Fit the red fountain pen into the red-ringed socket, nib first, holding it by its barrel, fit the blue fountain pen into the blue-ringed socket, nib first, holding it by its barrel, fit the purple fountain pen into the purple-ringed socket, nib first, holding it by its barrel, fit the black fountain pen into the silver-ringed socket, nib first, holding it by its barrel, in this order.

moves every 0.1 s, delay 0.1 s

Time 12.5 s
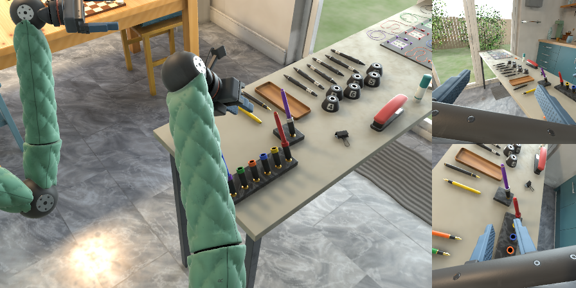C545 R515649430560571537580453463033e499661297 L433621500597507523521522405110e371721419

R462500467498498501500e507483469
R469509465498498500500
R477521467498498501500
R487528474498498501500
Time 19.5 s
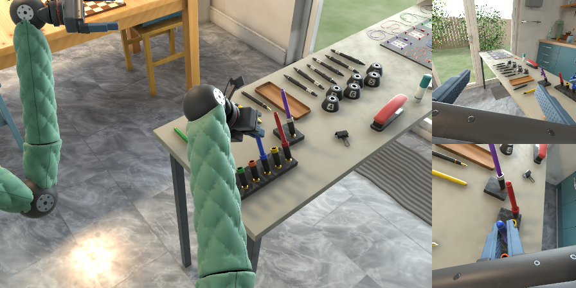C545 R528666428561570537579454459011e499660286 L433621500597507524521522405110e371721419

R501503498
hold
hold
R498498500
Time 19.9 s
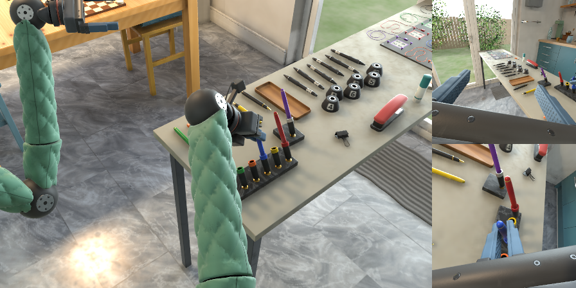C545 R528668427561571537579454459011e499661285 L433621500597507524521522405110e371721419

hold
R499498500500500500522
R499498500
hold
hold
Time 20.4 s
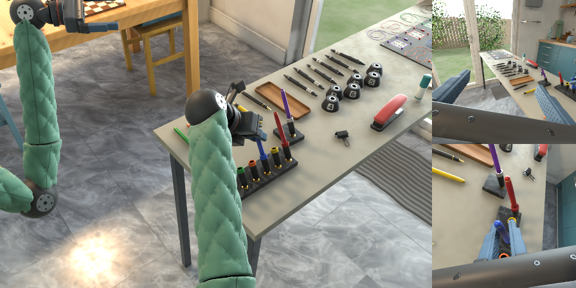C545 R528668427560571537579454459027e499661285 L433621500597507524521522405110e371721419

hold
hold
R494490500
R488480502
R481469511
